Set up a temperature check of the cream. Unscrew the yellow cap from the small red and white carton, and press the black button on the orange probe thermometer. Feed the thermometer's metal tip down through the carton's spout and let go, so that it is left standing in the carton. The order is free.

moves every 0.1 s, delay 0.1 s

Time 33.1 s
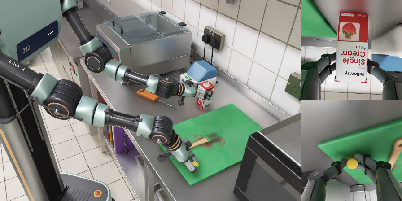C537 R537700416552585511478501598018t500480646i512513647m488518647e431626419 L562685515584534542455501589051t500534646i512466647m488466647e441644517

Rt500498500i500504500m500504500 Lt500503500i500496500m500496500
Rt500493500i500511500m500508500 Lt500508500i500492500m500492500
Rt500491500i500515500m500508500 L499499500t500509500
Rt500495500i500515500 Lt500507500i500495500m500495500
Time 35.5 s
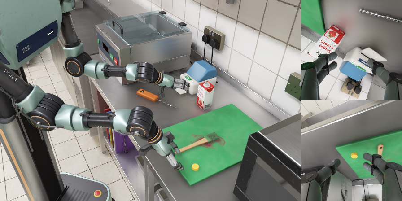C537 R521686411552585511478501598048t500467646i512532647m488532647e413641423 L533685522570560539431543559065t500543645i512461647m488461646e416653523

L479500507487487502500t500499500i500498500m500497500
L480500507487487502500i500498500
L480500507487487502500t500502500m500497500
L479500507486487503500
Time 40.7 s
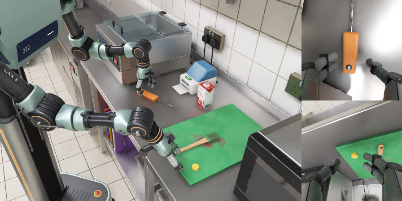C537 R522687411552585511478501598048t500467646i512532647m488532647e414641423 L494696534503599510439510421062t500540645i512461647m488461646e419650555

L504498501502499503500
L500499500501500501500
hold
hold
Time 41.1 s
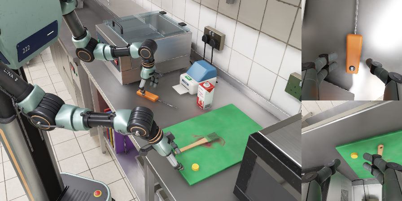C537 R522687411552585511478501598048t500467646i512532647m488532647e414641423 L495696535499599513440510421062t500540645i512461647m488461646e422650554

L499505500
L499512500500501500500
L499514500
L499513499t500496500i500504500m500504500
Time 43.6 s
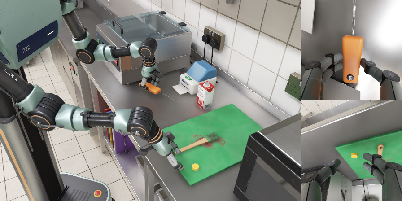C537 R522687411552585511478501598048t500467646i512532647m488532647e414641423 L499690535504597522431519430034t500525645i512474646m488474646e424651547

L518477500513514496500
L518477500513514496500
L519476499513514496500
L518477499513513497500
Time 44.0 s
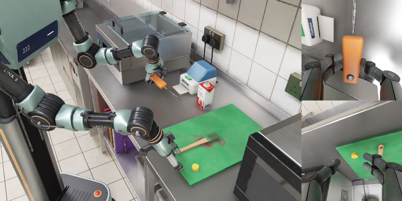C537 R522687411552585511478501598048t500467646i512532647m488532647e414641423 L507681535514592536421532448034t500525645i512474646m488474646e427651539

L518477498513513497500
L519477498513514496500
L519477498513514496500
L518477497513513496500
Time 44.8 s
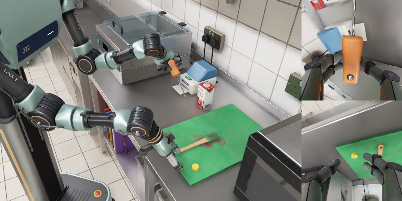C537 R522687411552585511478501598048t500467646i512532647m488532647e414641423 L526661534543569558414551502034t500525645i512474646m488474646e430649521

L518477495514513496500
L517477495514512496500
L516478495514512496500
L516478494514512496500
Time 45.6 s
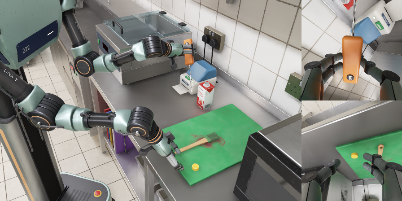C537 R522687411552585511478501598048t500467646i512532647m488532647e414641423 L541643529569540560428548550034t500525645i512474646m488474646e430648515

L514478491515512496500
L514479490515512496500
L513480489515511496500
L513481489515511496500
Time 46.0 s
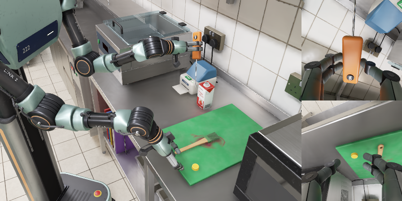C537 R522687411552585511478501598048t500467646i512532647m488532647e414641423 L549634525581524554441539571034t500525645i512474646m488474646e430648515

L513483489515511496500
L512485489515511495500
L510488490514511496500
L509492491513510497500
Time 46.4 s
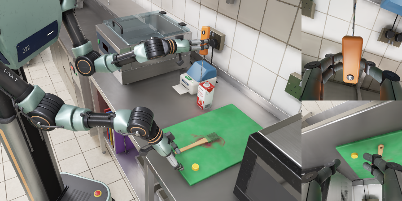C537 R522687411552585511478501598048t500467646i512532647m488532647e414641423 L556626519590506542458522588034t500525645i512474646m488474646e430648517

L508494493512508497500
L507496494510508497500
L505498495509507497500
L504499496508506497500
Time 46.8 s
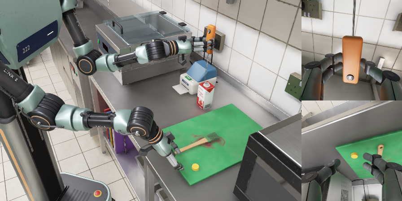C537 R522687411552585511478501598048t500467646i512532647m488532647e414641423 L560624516595496531470508595034t500525645i512474646m488474646e431649521

L502501497506504498500
L500504498503502499500
L499505499502501500500
L499502500501501500500
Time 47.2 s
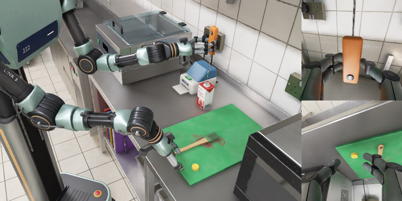C537 R522687411552585511478501598048t500467646i512532647m488532647e414641423 L561625515596491526474501597034t500525645i512474646m488474646e431649523

L499499500
hold
hold
L499504500
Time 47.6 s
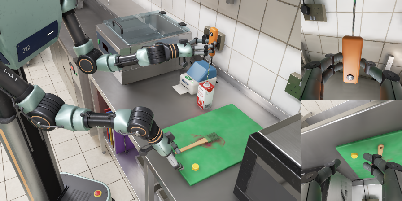C537 R522687411552585511478501598048t500467646i512532647m488532647e414641423 L561626515597491525475500597034t500525645i512474646m488474646e431649523

L499510501
L499517501
L499521501
L499526500
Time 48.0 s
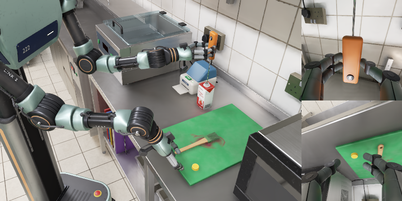C537 R522687411552585511478501598048t500467646i512532647m488532647e414641423 L561631515597491525475500597034t500525645i512474646m488474646e430650524

L499529500
L499532499
L498532500
L498530500t500476491m500520493
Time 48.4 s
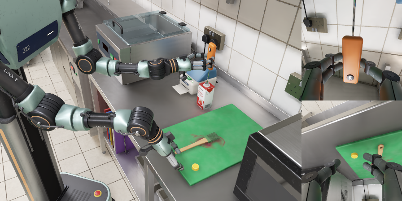C537 R522687411552585511478501598048t500467646i512532647m488532647e414641423 L562645515596491525475500597034t500525645i512474646m488474646e429650525

L499527500
L499522500
L499519500
L499515500
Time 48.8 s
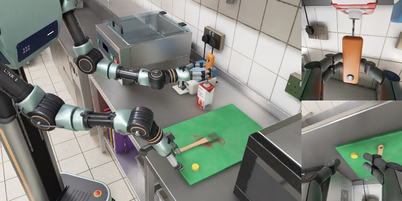C537 R522687411552585511478501598048t500467646i512532647m488532647e414641423 L561656515596491525475500597034t500525645i512474646m488474646e430650525

L498512500
L498509500
L499505500
L499502500
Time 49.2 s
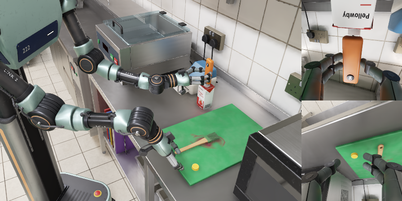C537 R522687411552585511478501598048t500467646i512532647m488532647e414641423 L561662515597491525475500597034t500525645i512474646m488474646e430649525

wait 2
Lt500482494i500516495m500515495
Lt500494499i500505499m500505499
Lt500501500i500499500m500499500
Lt500502500i500498500m500498500
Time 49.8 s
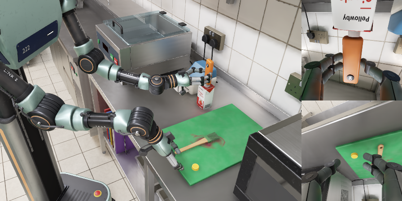C537 R522687411552585511478501598048t500467646i512532647m488532647e414641423 L561662515596491525475500597036t500526646i512474646m488474646e431649524

Lt500503499i500497500m500497500
Lt500503500i500496500m500496500
Lt500509500i500492500m500492500
hold
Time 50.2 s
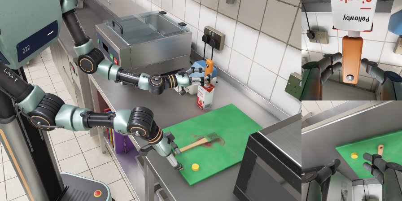C537 R522687411552585511478501598048t500467646i512532647m488532647e414641423 L561662515597491525475500597045t500531645i512469647m488469646e431649525

Lm500495500
hold
L498498500t500504500i500496500m500496500
L492498498t500510500i500490500m500490500
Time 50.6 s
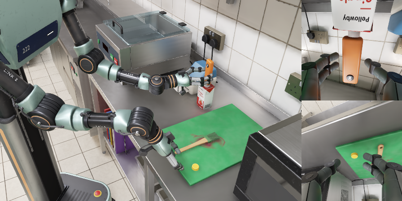C537 R522687411552585511478501598048t500467646i512532647m488532647e414641423 L561662515596491525475500597057t500537645i512464647m488464646e431649525

L485497496500501500500t500510500i500490500m500490500
L478496495500503500500
L472495495500504500500
L466492498500505500500
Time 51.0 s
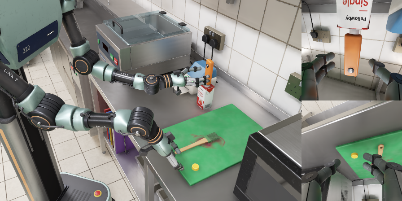C537 R522687411552585511478501598048t500467646i512532647m488532647e414641423 L555661513597492522478500598075t500546645i512455647m488455646e425651525

L465489502500506499500
L466488504500507499500
L468488506500507499500
L473489506500506500500
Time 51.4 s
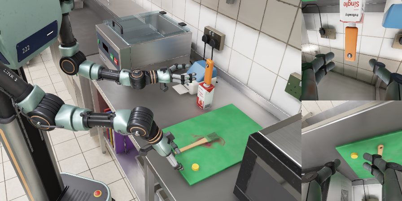C537 R521687411552585511478501598048t500467646i512532647m488532647e414641423 L540657514599492513487501599076t500547645i512454647m488454646e409654529

L477490506501505500500
L482492505501504499500
L486494503500503499500
L491496502
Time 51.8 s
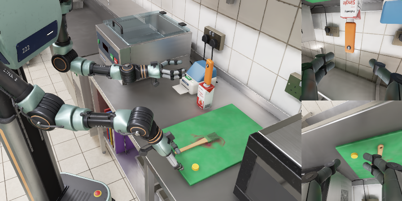C537 R522687411552585511478501598048t500467646i512532647m488532647e414641423 L531654516599492506494500600076t500547645i512454647m488454646e398654535

L496497501500501500500
hold
hold
hold
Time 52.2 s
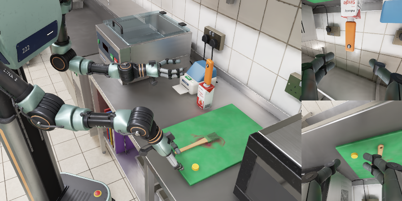C537 R522687411552585511478501598048t500467646i512532647m488532647e414641423 L530653516600492505495500600076t500547645i512454647m488454646e396653537

hold
hold
hold
hold
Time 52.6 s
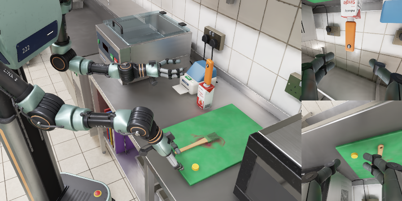C537 R522687411552585511478501598048t500467646i512532647m488532647e414641423 L530653516600492505495500600076t500547645i512454647m488454646e396653537

hold
hold
hold
hold
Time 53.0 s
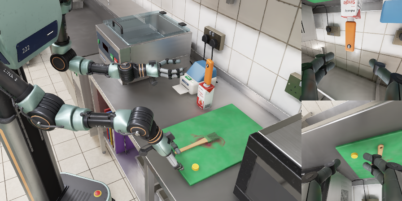C537 R522687411552585511478501598048t500467646i512532647m488532647e414641423 L530653516600492505495500600076t500547645i512454647m488454646e396653537

done
